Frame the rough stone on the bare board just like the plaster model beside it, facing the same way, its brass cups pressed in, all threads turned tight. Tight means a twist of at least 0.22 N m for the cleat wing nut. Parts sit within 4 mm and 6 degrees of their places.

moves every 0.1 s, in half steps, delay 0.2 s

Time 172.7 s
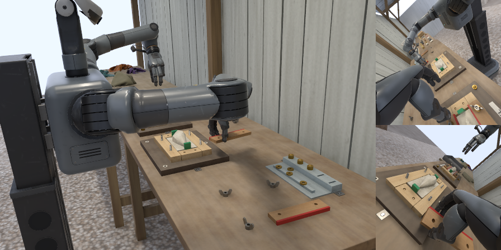C519 R524612543500600500443500582039t517514624i526570625m506570624r486542557e522550439 L457576641500600500464500593070t516497623i527410625m506410625r487460566e391532604

R481492510500464500500
R481492510500462500500
R483492512500462500500e495502543
R483492512500464500500
R483490512498464499500
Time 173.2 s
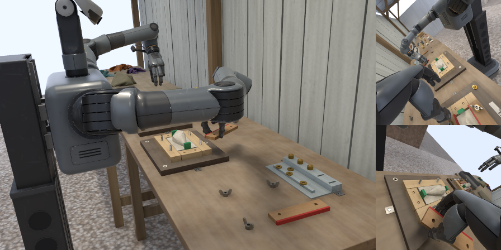C519 R519610545499600500418499557039t517514624i526570625m506570624r486542557e521553449 L457576641500600500464500593070t516497623i527410625m506410625r487460566e391532604

R481492510498464499500
R481492510500464500500
R481492510500464500500
R483492512500464500500
R481492510500464500500e483492543
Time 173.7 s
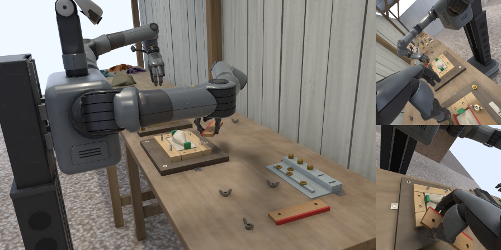C519 R514608549499600500403499525039t517514624i526570625m506570624r486542557e517554462 L457576641500600500464500593070t516497623i527410625m506410625r487460566e391532604

R481492510500464500500
R482492509500464500500
R483494512501464498500
R483496512500466497500
R482500509498468499500
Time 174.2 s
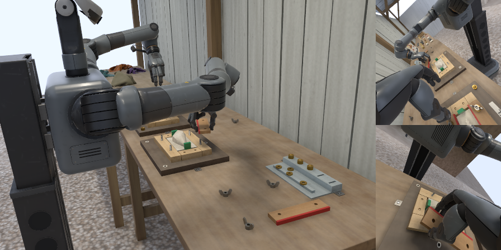C519 R509606552499600500400499490039t517514624i526570625m506570624r486542557e511553474 L457576641500600500464500593070t516497623i527410625m506410625r487460566e391532604

R486506507500472500500
R489512507500478500500
R492518504500484500500
R495520503500490500500
R497518500500494500500
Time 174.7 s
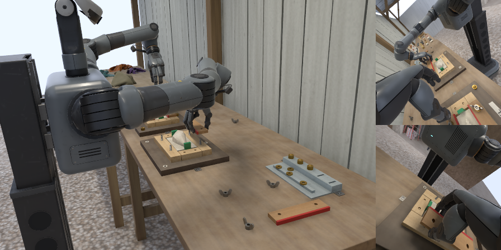C519 R505608554500600499406500467039t517514624i526570625m506570624r486542557e505554482 L457576641500600500464500593070t516497623i527410625m506410625r487460566e391532604

R500514500
R500508500
R500504500
hold
hold
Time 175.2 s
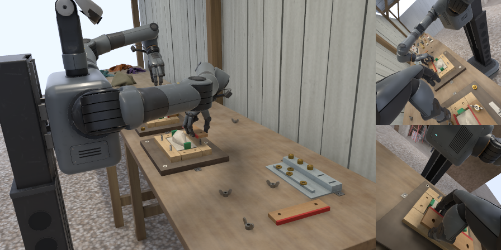C519 R505612554500600499407500464039t517514624i526570625m506570624r486542557e504556483 L457576641500600500464500593070t516497623i527410625m506410625r487460566e391532604

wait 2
R498500499503500500500e506494492
R495502496504500501500e512496486
R494504495506500502500
R497510497
R497516500
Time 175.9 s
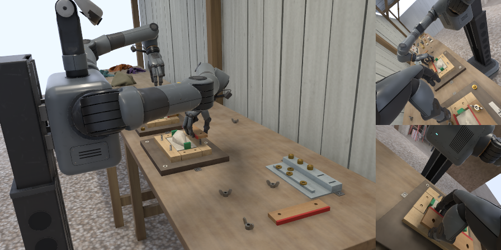C519 R504612554499600501407500464039t517514624i526570625m506570624r486542557e506555481 L457576641500600500464500593070t516497623i527410625m506410625r487460566e391532604

R497518500
R498520499
R500520500
R500520500
R501518498
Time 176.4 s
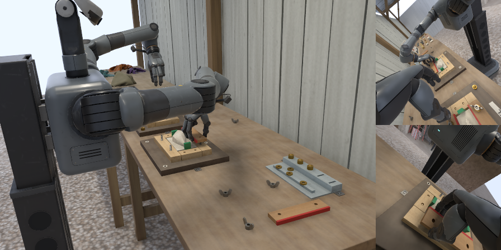C519 R504617553499600502407500464039t517514624i526570625m506570624r486542557e506558481 L457576641500600500464500593070t516497623i527410625m506410625r487460566e391532604

R501512498
R500506500
hold
R500502500
hold
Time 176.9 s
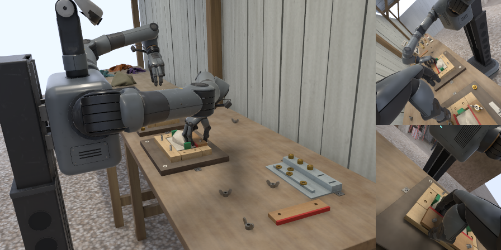C519 R504621553499600502407500464039t517514624i526570625m506570624r486542557e506560481 L457576641500600500464500593070t516497623i527410625m506410625r487460566e391532604

hold
Rt502522496i499489498m500490497
R500500500t500501500i500499500m500499500
Rt500499500i500501500m500501500
Rt500499500i500502500m500502500
R500498500t500499500i500502500m500502500
R498496499t500498500i500503500m500503500
R498488499t500495500i501510500m500510500r500499504
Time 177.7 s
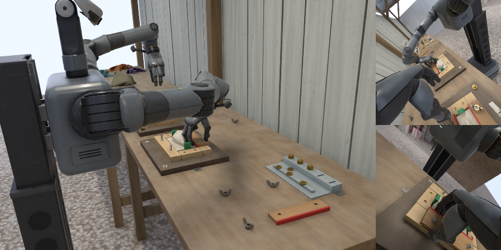C519 R504621553499600502407500464044t517511624i526572625m506572625r486542557e506560481 L457576641500600500464500593070t516497623i527410625m506410625r487460566e391532604

R500478500t500497500m500512500r500498506
R500466500t500501500m500508500r500498507e503478497
R500458497500502500500t500503500i500501500m500502500r500499505
R504458493500504500500m500499500r500500504
R507462485500506500500t500502500
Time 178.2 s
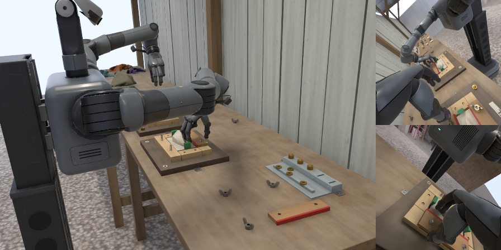C519 R504614554499600503407500464057t517509624i527582625m506583625r487540563e507556480 L457576641500600500464500593070t516497623i527410625m506410625r487460566e391531604

R517470467500512500500
R525482448500520500500e543490429
R535496430500528500500e547494409
R541506417499534502500e544500394
R543512411499536502500
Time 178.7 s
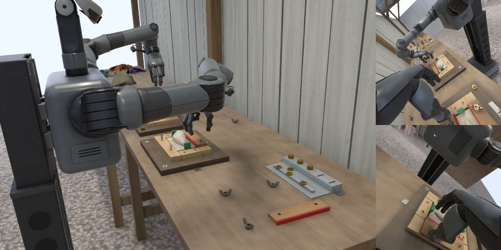C519 R508607545500600503403501476054t517511624i527582625m506583625r487540566e516553465 L457576641500600500464500593070t516497623i527410625m506410625r487460566e391532604

R545514412500536500500
R545514412500536500500
R544516409499536502500e505496394
R546516408499536502500
R543516411499536502500
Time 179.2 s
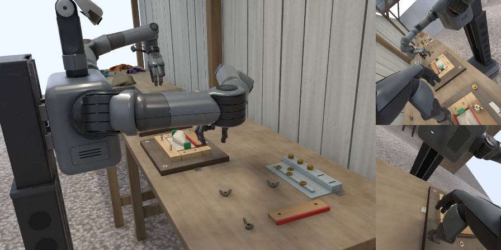C519 R520610520501600503401500511054t517511624i527582625m506583625r487540566e522554433 L457576641500600500464500593070t516497623i527410625m506410625r487460566e391532604

R543516411499536502500
R546516411497536500500e475490414
R546514411497536500500e473486420
R543516411500536500500e467486423
R543516411500536500500
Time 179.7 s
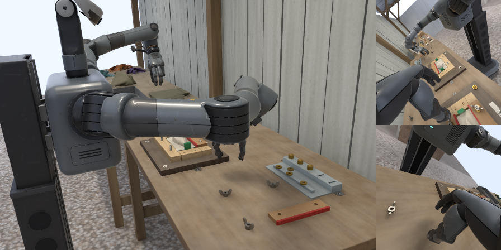C519 R533615495501600501411500545054t517511624i527582625m506583625r487540566e516552408 L457576641500600500464500593070t516497623i527410625m506410625r487460566e391531604

R544514409499538502500
R545514412499538502500
R544518409500536500500
R545516412500536500500e463482456
R543516414499536502500
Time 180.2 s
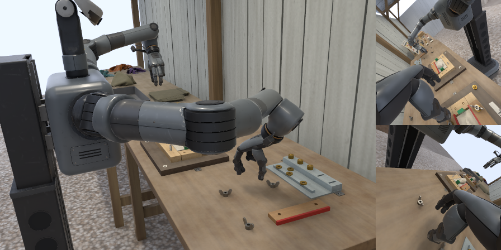C519 R545619470500600500432500574054t517511624i527582625m506583625r487540566e506550390 L457576641500600500464500593070t516497623i527410625m506410625r487460566e391532604

R543518414497534500500
R539518418500532500500
R534514432500528500500
R524512450500520500500
R515508473500512500500
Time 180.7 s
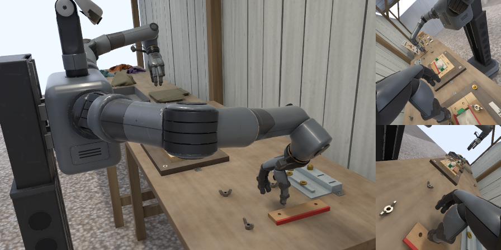C519 R556624447500600500460500592054t517511624i527582625m506582625r487540566e498547382 L457576641500600500464500593070t516497623i527410625m506410625r487460566e391532604

R507504488
R503500497498502499500
hold
hold
R497502500t500497500i500503500m500503500
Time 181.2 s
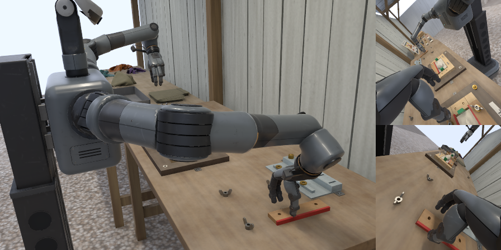C519 R559625441500600500468500595054t517511624i527582625m506582625r487540566e497547381 L457576641500600500464500593070t516497623i527410625m506410625r487460566e391532604

R497508500
R496518502500500503500m500502500
R497526503
R497528503
R499526502
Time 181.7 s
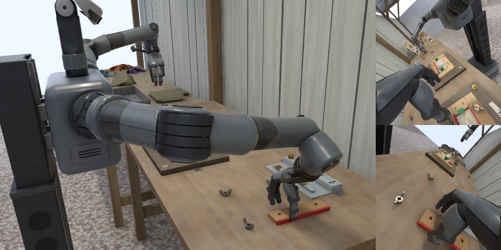C519 R558629442499600500467500595059t517509624i527584625m506585625r487540566e498549382 L457576641500600500464500593070t516497623i527410625m506410625r487460566e391532604

R500516500
R498508499
hold
Ri500501499
hold
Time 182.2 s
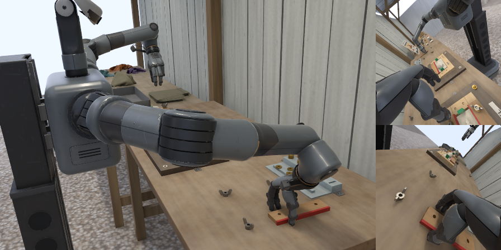C519 R558632442499600500467500595060t517508624i527585625m506585625r487540566e499550382 L457576641500600500464500593070t516497623i527410625m506410625r487460566e391532604

hold
Rt500505500i499495500m500495500
hold
Ri499494500
Rt500505500i500495500m500495500
Ri500495500m500495500
Ri500496500m500495500
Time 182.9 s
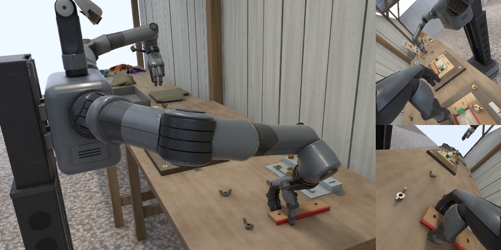C519 R558632442499600500467500595052t516510624i526578624m506580624r487540566e499550382 L457576641500600500464500593070t516497623i527410625m506410625r487460566e391532604

Rt501505500i500496500m500495500
Ri500496500m500495500
Rt501505500i500496500m500495500
Rt500505500i500496500m500495500
Rt500501500i500495500m500501500
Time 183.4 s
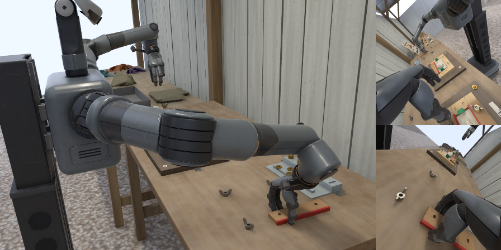C519 R558632442499600500467500595044t516512624i526573625m506573625r487540566e499550382 L457576641500600500464500593070t516497623i527410625m506410625r487460566e391532604

Rt501515498i500495499m500494498r500500499
Rt503530494i499488497m500488496r500500497
Rt504541488i499482495m500482493
Rr500500497
Rt504540488i498479494m500480493r500500497
Rr500500497
Rr500500497
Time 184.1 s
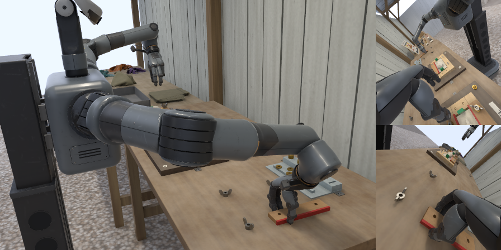C519 R558632442499600500468500595039t516516623i526572624m506572624r487540563e499550382 L457576641500600500464500593070t516497623i527410625m506410625r487460566e391532604

hold
Rr500501497
hold
hold
R500500500r500501499
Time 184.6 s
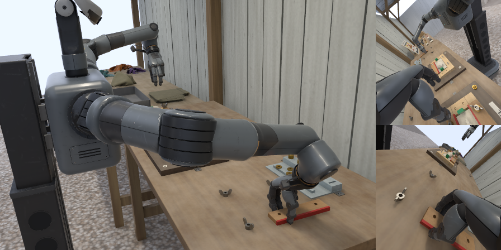C519 R558632442499600500468500595039t516515624i526571624m506571624r487541558e499550382 L457576641500600500464500593070t516497623i527410625m506410625r487460566e391532604

R500496500
R499486502500498500500
R494476508500496500500
R485470518500492500500e497480500
R474468531500486500500
R466466544500480500500
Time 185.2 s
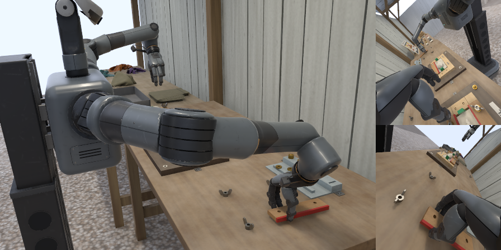C519 R557629443499600500466500594039t516515624i526571624m506571625r486542557e498548382 L457576641500600500464500593070t516497623i527410625m506410625r487460566e391532604

R454470558500474500500
R445472569500468500500
R439476577500466500500
R436476580500464500500
R435478581500464500500e530502533
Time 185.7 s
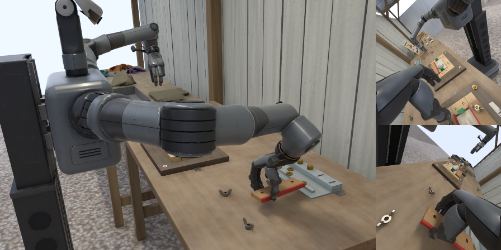C519 R545621458499600499444500583039t516515624i526571624m506571625r486542557e501547385 L457576641500600500464500593070t516497623i527410625m506410625r487460566e391532604

R435478581500464500500
R435478581500464500500
R435478581501464498500
R436478580503464500500e538510558
R437476582502464501500e539504569
